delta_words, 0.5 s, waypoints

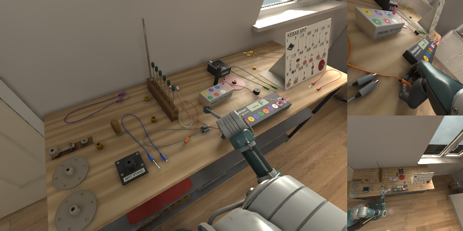R 238 597 404, -4 100 4, 70 0 71, 2, tips 18 34 106, 18 57 108, 6 45 63, -10 43 56, -22 41 51. Base. Camera 594, 0 75 66, 100 0 0

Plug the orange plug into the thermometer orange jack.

R down 1 away 1 open 16t499488501i499512499m500499506r500498506l500499503 B500500500
